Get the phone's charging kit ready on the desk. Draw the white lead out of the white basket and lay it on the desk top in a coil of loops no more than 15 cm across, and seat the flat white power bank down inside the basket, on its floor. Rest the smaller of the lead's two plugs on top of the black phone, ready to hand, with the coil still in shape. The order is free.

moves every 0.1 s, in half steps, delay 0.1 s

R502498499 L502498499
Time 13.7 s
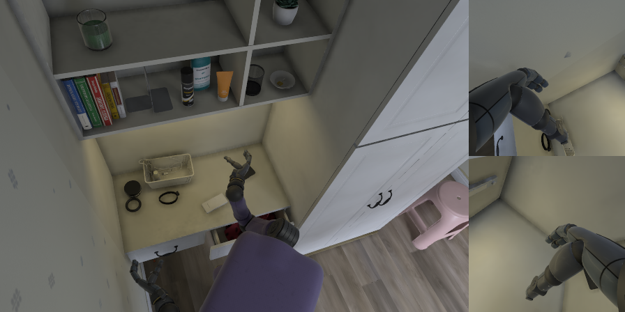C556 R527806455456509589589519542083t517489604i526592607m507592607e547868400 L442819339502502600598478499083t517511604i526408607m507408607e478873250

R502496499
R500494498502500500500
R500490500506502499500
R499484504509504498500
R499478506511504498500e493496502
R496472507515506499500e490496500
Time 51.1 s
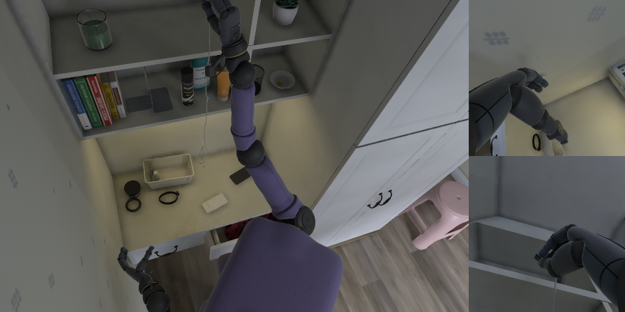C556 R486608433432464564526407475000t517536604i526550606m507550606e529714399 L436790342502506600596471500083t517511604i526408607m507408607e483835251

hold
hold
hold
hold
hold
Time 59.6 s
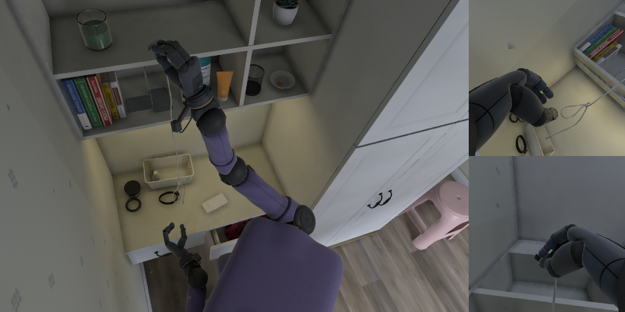C556 R464615393421464550530407482000t517536604i526550606m507550606e515721385 L468795366506500600600500494019t517477606i526442606m507442606e490837258

hold
hold
hold
hold
hold
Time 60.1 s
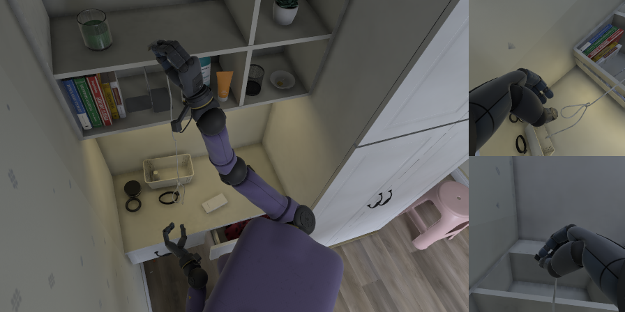C556 R464615393421464550530407482000t517536604i526550606m507550606e515721385 L468795366506500600600500494019t517477606i526442606m507442606e490837258

L501510515496504501500
L500524533491508502500
L499538553487510503500
L500546566483512502500
L501548572481514502500e463472542
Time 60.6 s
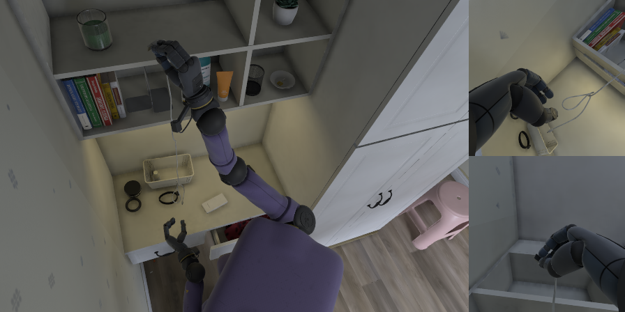C556 R464615393421464550530407482000t517536604i526550606m507550606e515721385 L467803377513509599599500487019t517477606i526442606m507442606e486835264

L501544572483514504500
L503530563489510503500
L510518552
L513508546e500484541
L513504547e490476541
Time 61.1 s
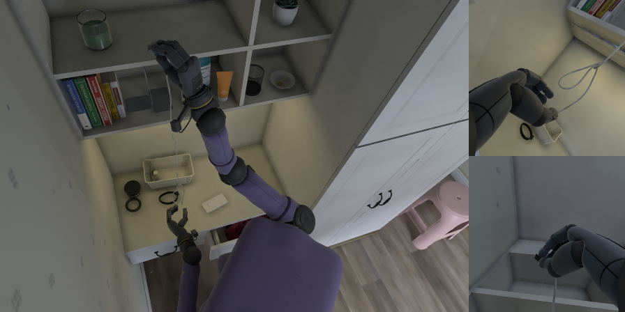C556 R464615393421464550530407482000t517536604i526550606m507550606e515721385 L469812393520517596598501480019t517477606i526442606m507442606e483829276

L509502546e486472542
L510504544e490474541
L508502533e492478533
L507500522e495482521
hold
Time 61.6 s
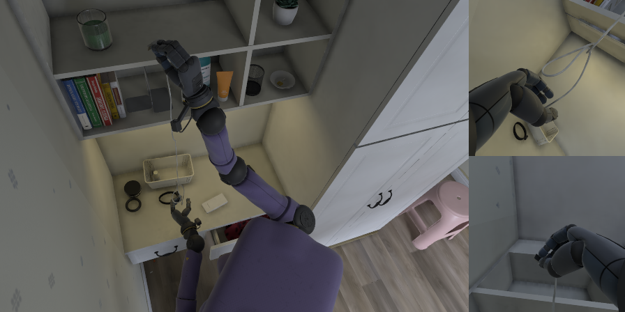C556 R464615393421464550530407482000t517536604i526550606m507550606e515721385 L471813404520517596598501480019t517477606i526442606m507442606e481823285

hold
hold
hold
Lt500495500i500504500m500504500
L502496499
Lt500495500
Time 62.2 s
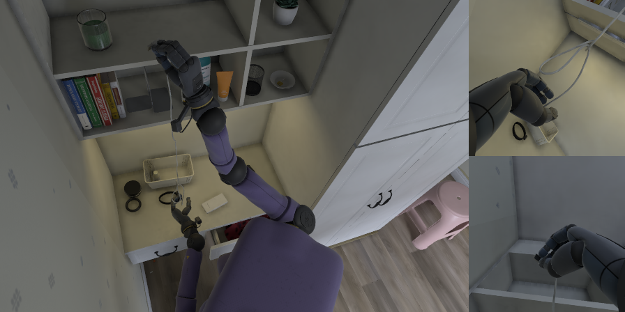C556 R464615393421464550530407482000t517536604i526550606m507550606e515721386 L471813404520518596598501480014t517474606i526445606m507445606e481823285

Lt500495500i500504501m500504501
Lt500496500i500504501m500504501
Lt500496500i500504500m500504500
Lt500496500i500506500m500506500
Lt500496500i500506500m500506500
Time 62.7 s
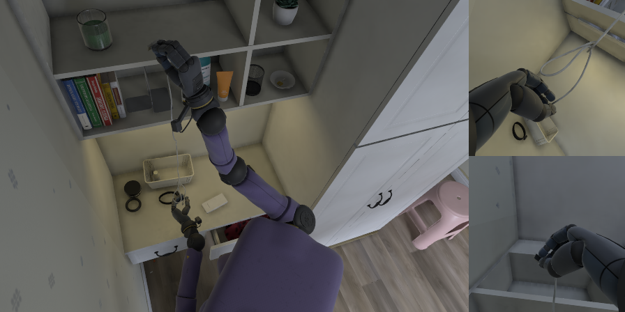C556 R464615393421464550530407482000t517536604i526550606m507550606e515721386 L471813404520518596598501480002t517468606i526450607m507450607e481823285

Lt500495500i500505500m500505500
Lt500495500i500506500m500506500
Lt500494500i500506500m500506500
Lt500494499
Lt500494498i500504498m500503498
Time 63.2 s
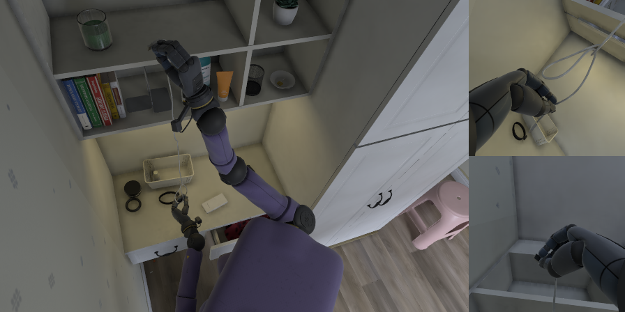C556 R464615393421464550530407482000t517536604i526550606m507550606e515721386 L471813404520517596598501480000t517466607i526457608m507457608e481823285

Lt501487496i500508496m500506497
Lt501482493i500512493m500508496
Lt502481493m500508496
hold
hold
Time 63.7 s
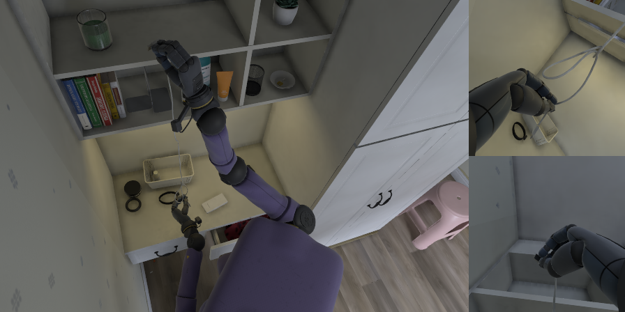C556 R464615393421464550530407482000t517536604i526550606m507550606e515721386 L471813404520517596598501480000t517465606i526458607m507458607e481823285

hold
hold
hold
hold
hold
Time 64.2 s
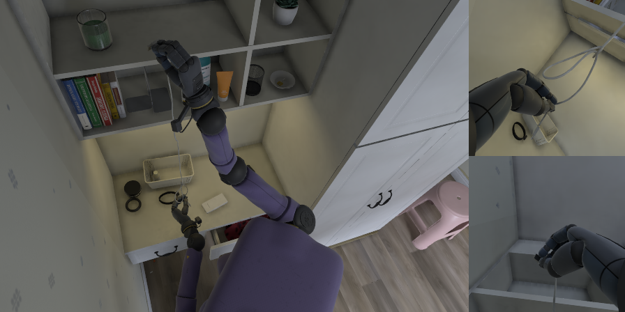C556 R464615393421464550530407482000t517536604i526550606m507550606e515721386 L471813404520518596598501480000t517465606i526458607m507458607e481823285

hold
hold
hold
hold
hold
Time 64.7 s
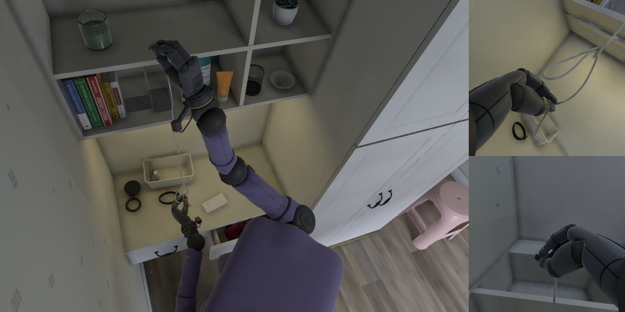C556 R464615393421464550530407482000t517536604i526550606m507550606e515721386 L471813404520518596598501480000t517465606i526458607m507458607e481823285

L501502496
L501506496498500500500
L501508494e490496498
L501508494498500501500e488494497
L501508494498500501500e490496498
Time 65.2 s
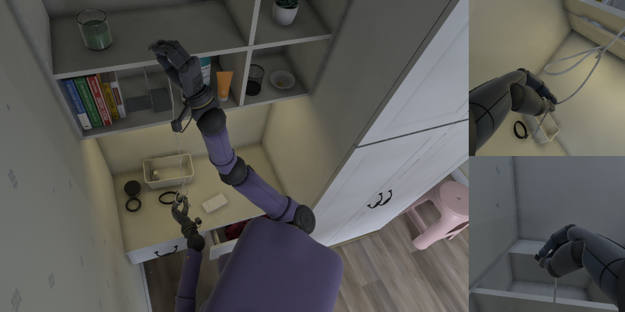C556 R464615393421464550530407482000t517536604i526550606m507550606e515721385 L471815404520519596598500480000t517465606i526458607m507458607e480823284

L501508494e492498498
L501508494498500500500e492498498
L501508494e492496498
L501508494498500501500e494496499
L501508494e494496499
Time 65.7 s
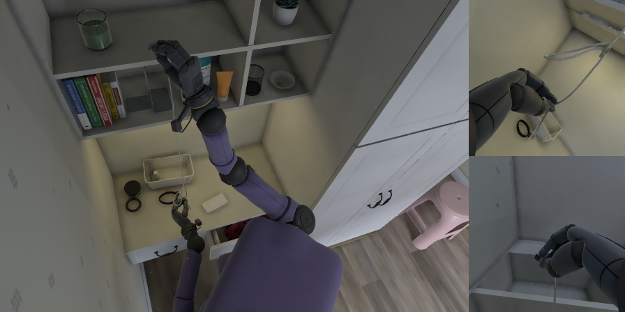C556 R464615393421464550530407482000t517536604i526550606m507550606e515721385 L471818403520521596598500480000t517465606i526458607m507458607e478822283

L501510494498500500500e492496498
L501510496498500500500e492496498
L501508496e494496499
L501508494498500501500e494496499
L501508494e492496498
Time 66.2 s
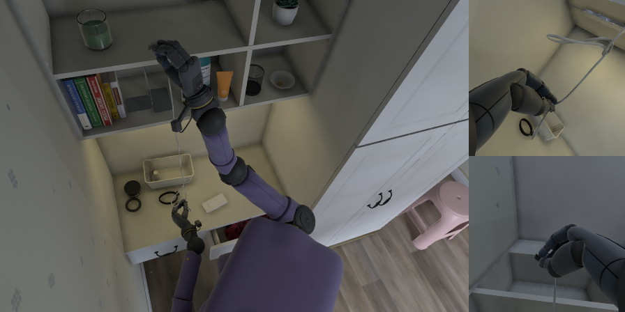C556 R464615393421464550530407482000t518536604i526550606m507550606e515721385 L471821402520523595598500480000t517465606i526458607m507458607e476821282

L501508494498500500500e494496499
L501508494e494496499
L501508494498500501500e494496499
L501508494e494498499
L501508496e494496499
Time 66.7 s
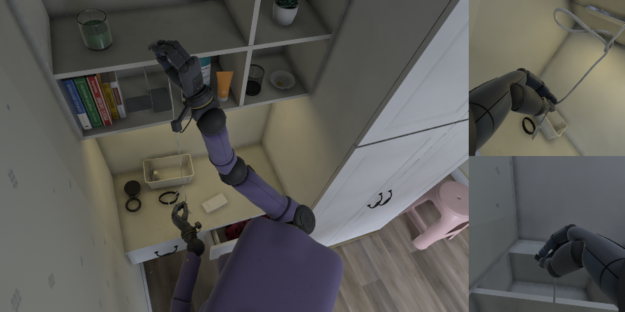C556 R464615393421464550530407482000t518536604i526550606m507550606e515722385 L471824401520524595598500480000t517465606i526458607m507458607e475821282

L501508496498500500500e494496501
L501508494e494496499
L501510494498500501500e494496499
L501508494498500501500
L501508494
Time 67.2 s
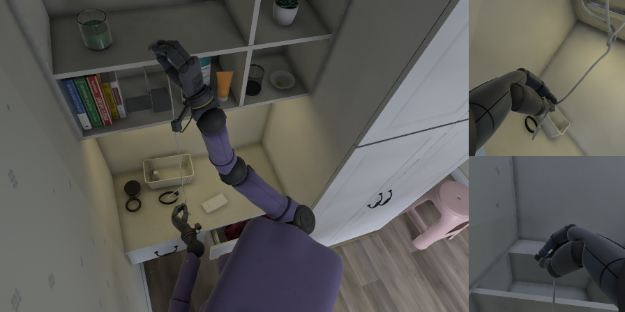C556 R464615393421464550530407482000t518536604i526550606m507550606e515721385 L471827401519526595598500480000t517465606i526458607m507458607e474820281

L503508495498500500500
L503510495
L501508494498500501500
L501508496
L501508496498500500500e509508498
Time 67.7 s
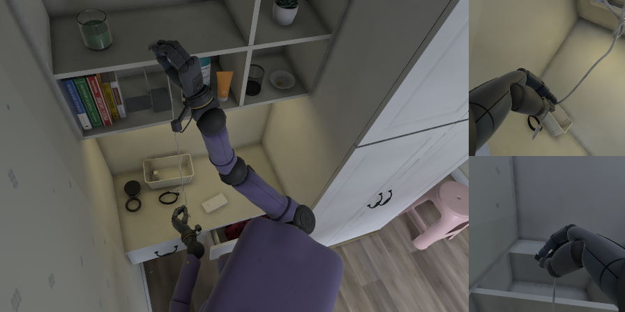C556 R464615393421464550530407482000t518536604i526550606m507550606e515721385 L471830400519528594598500480000t517465606i526458607m507458607e474821280

L501510494498500500500
L501508494
L501508494498500501500
L501508494
L501508496498500501500
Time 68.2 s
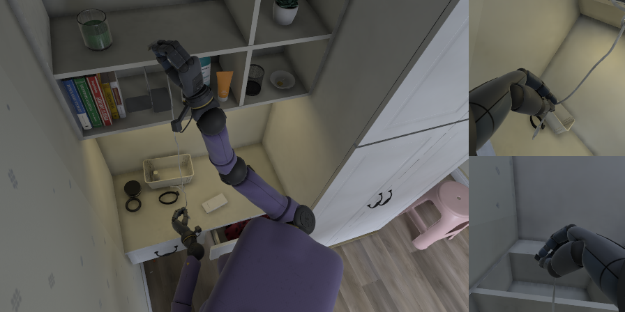C556 R464615393421464550530407482000t518536604i526550606m507550606e515721385 L471833399519530594598500480000t517465606i526458607m507458607e476823279

L501508496
L501506496498500500500
hold
hold
hold
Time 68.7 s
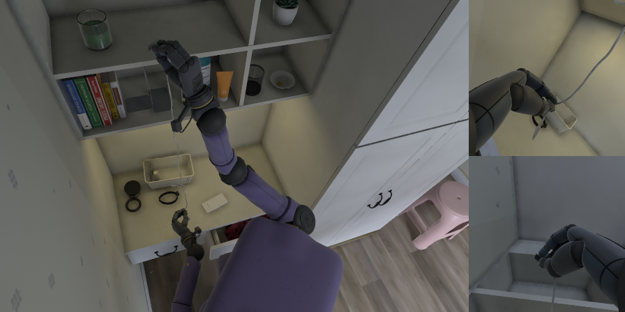C556 R464615393421464550530407482000t518536604i526550606m507550606e515721385 L470835399519531593598500480000t517465606i526458607m507458607e476823279

hold
L503500497
L501506494
L501508494498500501500
L501508494
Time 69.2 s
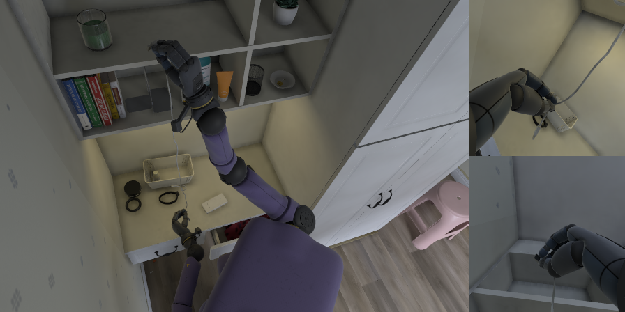C556 R464615393421464550530407482000t518536604i526550606m507550606e515721385 L470836398519532593598500480000t517465606i526458607m507458607e476824279

L501508496498500501500
L501510494
L501508494498502500500
L501510494
L499508496498500501500
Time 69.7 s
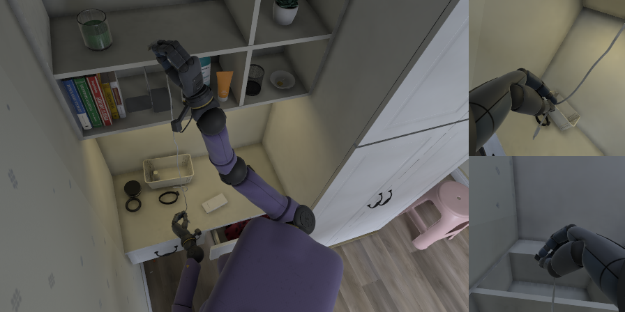C556 R464615393421464550530407482000t518536604i526550606m507550606e515721385 L470839397520533592598500479000t517465606i526458607m507458607e476824278

L501508494e494496501
L501508494498500501500e494494501
L501508494e498498500
L501508496498502500500
L501508496
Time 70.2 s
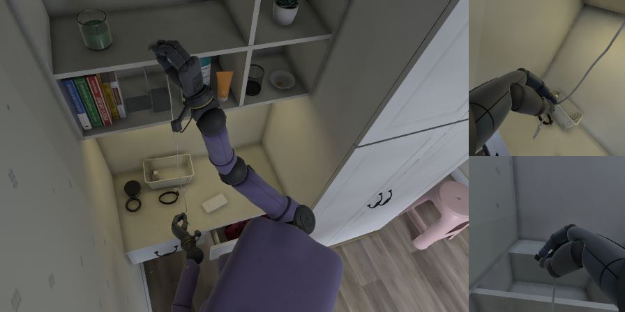C556 R464615393421464550530407482000t518536604i526550606m507550606e515721385 L470842396520535591598500479000t517465606i526458607m507458607e476824277

L501508496498500501500
L501508494
L501508494498500501500
L501508494496500499500
L501508494
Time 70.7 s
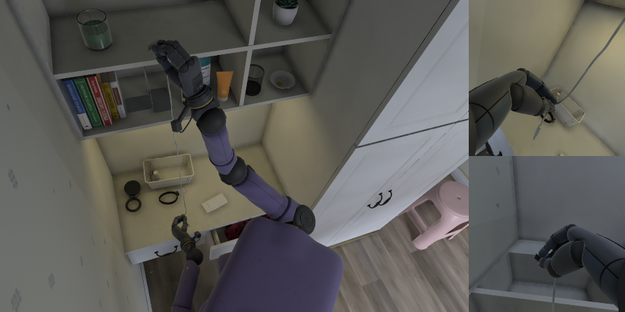C556 R464615393421464550530407482000t518536604i526550606m507550606e515721385 L470845395520538590598500479000t517465606i526458607m507458607e476824277

L501508496498500501500
L501510496
L501508494498502501500
L501508494
L501508496
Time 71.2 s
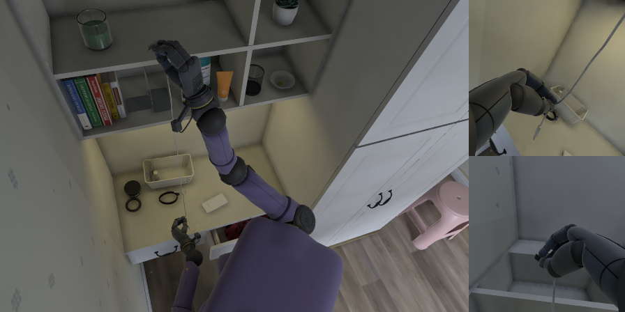C556 R464615393421464550530407482000t518536604i526550606m507550606e515721385 L470848395520540590598500478000t517465606i526458607m507458607e476825276

L501508496498500500500
L501508494
L499508494498500501500
L499508494498500501500
L501508494
